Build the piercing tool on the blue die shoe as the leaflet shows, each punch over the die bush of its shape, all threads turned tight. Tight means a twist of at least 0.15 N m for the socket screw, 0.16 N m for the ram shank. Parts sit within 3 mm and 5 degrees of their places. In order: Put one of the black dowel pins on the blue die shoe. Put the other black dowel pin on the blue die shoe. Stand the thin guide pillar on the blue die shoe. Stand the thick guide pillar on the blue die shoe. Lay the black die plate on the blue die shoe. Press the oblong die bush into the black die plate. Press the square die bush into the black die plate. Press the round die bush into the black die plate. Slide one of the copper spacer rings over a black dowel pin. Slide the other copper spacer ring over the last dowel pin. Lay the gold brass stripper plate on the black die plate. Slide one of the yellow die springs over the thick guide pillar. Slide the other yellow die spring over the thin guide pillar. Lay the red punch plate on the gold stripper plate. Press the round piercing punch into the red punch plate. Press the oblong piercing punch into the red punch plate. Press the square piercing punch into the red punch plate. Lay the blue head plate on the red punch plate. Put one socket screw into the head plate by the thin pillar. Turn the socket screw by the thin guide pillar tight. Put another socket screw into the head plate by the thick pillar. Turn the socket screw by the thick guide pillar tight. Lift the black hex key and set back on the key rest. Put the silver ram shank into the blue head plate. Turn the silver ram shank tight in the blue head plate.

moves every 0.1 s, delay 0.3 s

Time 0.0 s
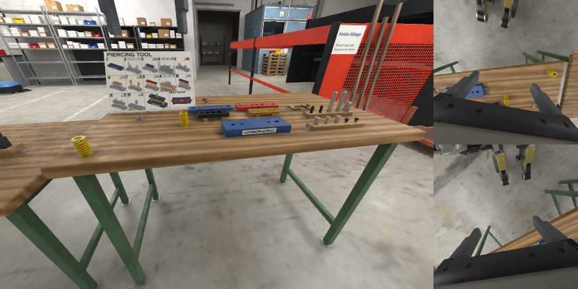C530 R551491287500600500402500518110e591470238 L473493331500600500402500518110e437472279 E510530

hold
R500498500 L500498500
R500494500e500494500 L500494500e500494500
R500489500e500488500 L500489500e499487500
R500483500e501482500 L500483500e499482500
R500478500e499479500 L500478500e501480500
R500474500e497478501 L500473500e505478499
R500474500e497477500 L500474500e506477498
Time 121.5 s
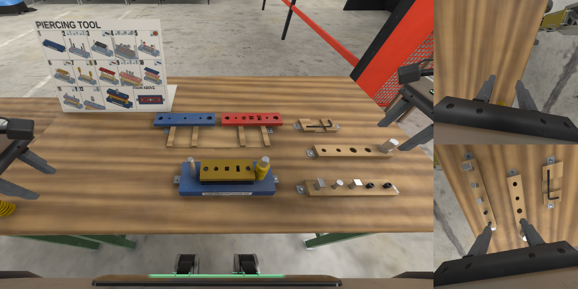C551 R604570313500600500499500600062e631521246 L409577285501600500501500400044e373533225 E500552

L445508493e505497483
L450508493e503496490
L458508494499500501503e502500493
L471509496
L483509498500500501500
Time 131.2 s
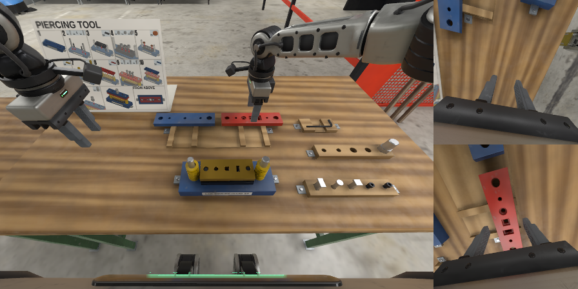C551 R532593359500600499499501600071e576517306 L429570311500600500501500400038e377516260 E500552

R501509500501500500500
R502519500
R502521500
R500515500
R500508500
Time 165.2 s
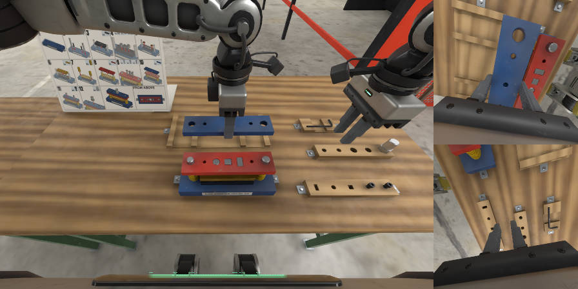C552 R574570312500600500500500600022e626514261 L509571321500600500501500400056e439506305 E500552

hold
hold
L500496489
L500496478
L500496466500501500500
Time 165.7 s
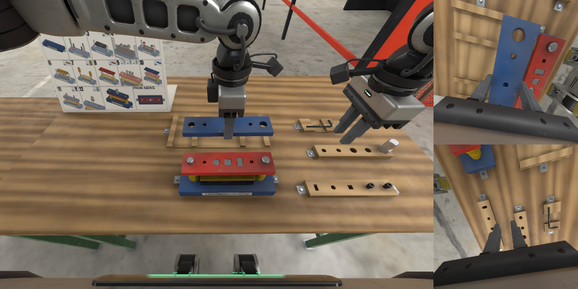C552 R574570312500600500500500600022e626514261 L508572321500600500501500400056e438507305 E500552

L500497461e498491497
L500500464e501492497
L500503473e502497499
L500506485e502500500
L500507495e502502501
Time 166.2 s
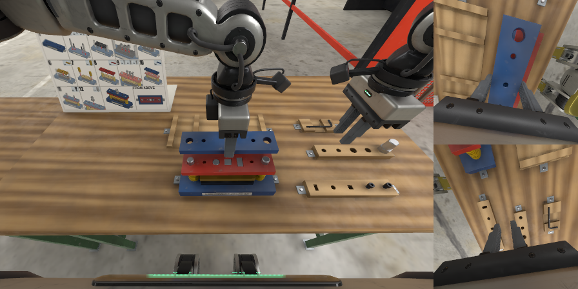C552 R574570312500600500500500600022e626514261 L508572306500600500501500400056e437505305 E500552

L500506499e502503501
L500505500e501503501
L500505500e501503501
L500505500e501503501
Le501501500
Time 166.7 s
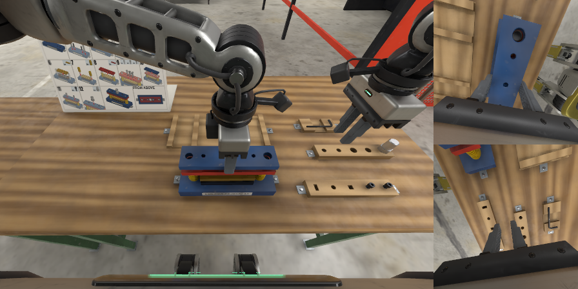C552 R575570312500600500500500600022e626514261 L508577301500600500500500400056e438505305 E500552

L500498500
hold
hold
R506498496500497500500 L500501499500500500510
R512498492500493500503 L500499499500500500506
R520505487500489500500 L499490499
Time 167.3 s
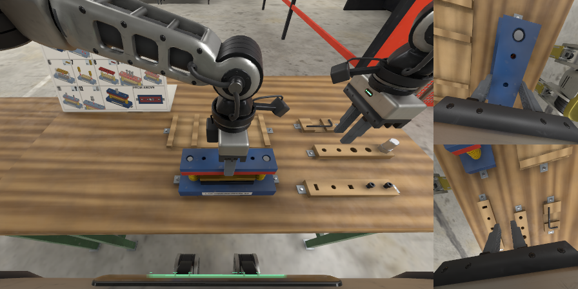C552 R574570312500600500500500600022e626514262 L508579301500600500500500400056e439506305 E500552

R527513483500486500500 L496480500
R531518481500484500500 L480479503
R532521480500483500500 L463482505
R531524480500482499500 L451488506e451494485
R530526481500483499500 L448491507e449497481
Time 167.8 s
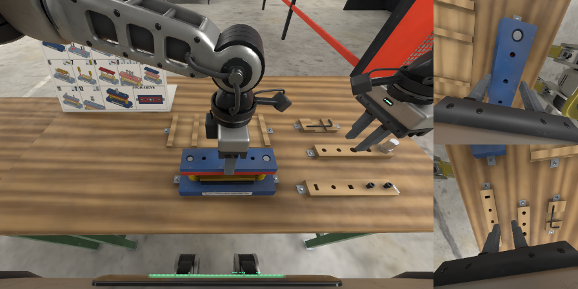C552 R583572307500600500485500599025e630519252 L508575301500600500500500400062e437504305 E500552

R526525483500486500503 L447493507e449502478
R521523487500489500500 L447495507e450504474
R513519492500493499500 L446496507
R507514496500496499500 L446497507
R502509499 L446498507
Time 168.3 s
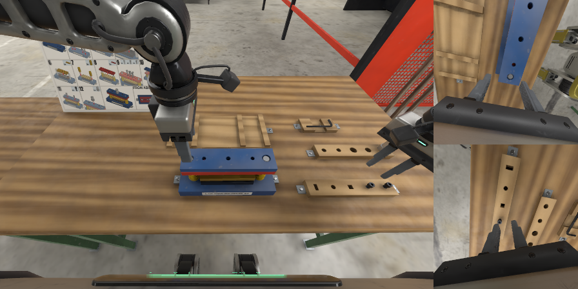C551 R599585297500600500456499590028e632530233 L484569305501600500500500400062e412503296 E500552

R500505500 L447498507
L447499507
R500500500 L448500507
L452502507e479512468
L459504506e485510474
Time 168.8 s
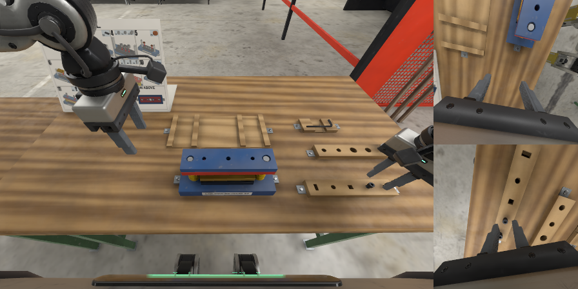C551 R602592295500600500449500586028e632532229 L455567308501600500500500400062e389509278 E500552

L470506504e491507482
L481507502
L491504502
hold
hold
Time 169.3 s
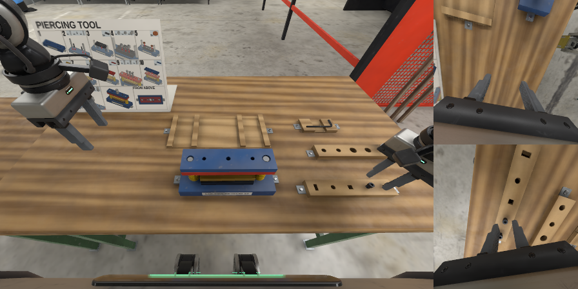C551 R602592295500600500449500586028e632532229 L432569311500600500500500400062e378515262 E500552

L500500500
R500501500
R500508500499500500500
R500515499
R500516499
R500512499
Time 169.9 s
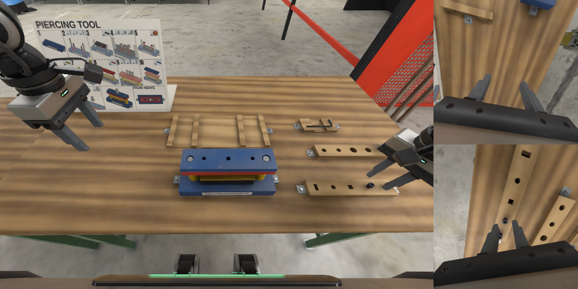C551 R602592295500600501449500586028e632532229 L429570311500600500500500400062e378516261 E500552

R500506500
R500502500
hold
R500500499500500501472
hold
